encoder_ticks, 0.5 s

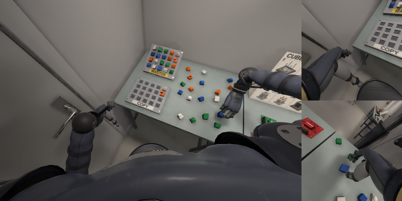R joints 53 83 -85 92 108 -88 -147, 282 -483 68, 0 1 -100, -86 51 0, 38, tips 15 20 124, 24 74 125, 6 74 125, -10 40 66, -22 40 59. L joints -14 13 -14 140 1 -92 49, 355 154 93, -5 -32 -94, -91 -37 17, 96, tips 15 12 123, 21 -106 124, 4 -106 125, -13 -107 122, -28 -104 102. Torso joints 740. Base. Camera 114 -12 653, 47 -8 -88, -17 -99 0
2649,2995,1082,3092,3272,1043,377,38,15,20,124,24,74,125,6,74,125,-10,40,66,-22,40,59,1886,2198,1883,3637,2057,998,2602,96,15,12,123,21,-106,124,4,-106,125,-13,-107,122,-28,-104,102,740,0,0,2048

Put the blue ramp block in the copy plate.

2637,2985,1075,3080,3262,1057,369,39,15,20,124,24,74,125,6,74,125,-10,40,66,-22,39,58,1886,2198,1883,3637,2057,998,2602,96,15,12,123,21,-106,124,4,-106,125,-13,-107,122,-28,-104,102,740,0,0,2048
